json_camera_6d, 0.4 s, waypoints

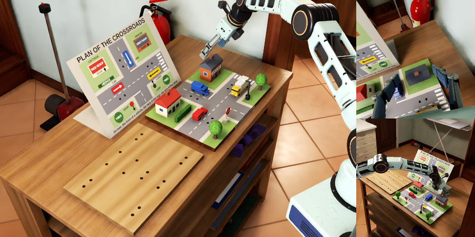R 135 -269 1572, -35 43 83, 68 -50 54, 102. Camera 985, -2 -75 -66
{"arm": {"position": [0.135, -0.269, 1.572], "rotation": [-0.646, -0.755, 0.112, 0.675, -0.498, 0.544], "gripper": 0.102}}

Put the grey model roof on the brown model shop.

{"arm": {"position": [0.148, -0.299, 1.502], "rotation": [-0.535, -0.823, 0.193, 0.796, -0.414, 0.441], "gripper": 0.102}}
